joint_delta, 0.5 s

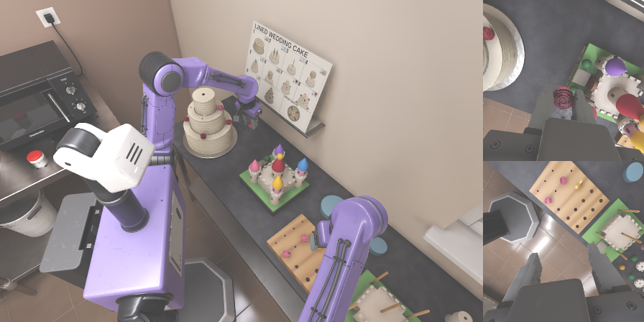R joints 106 29 106 81 -23 -137 27, 521 -98 419, 2 14 -99, 99 -12 1, 67. L joints 170 7 -34 115 10 -49 25, 405 485 290, 13 12 -98, 71 -71 0, 28. Torso joints 764. Base. Camera 289 -314 1073, 5 61 -79, 99 -11 -2

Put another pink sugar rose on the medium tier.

R500500500499500500499500 L486457226564654519293497 B500500500
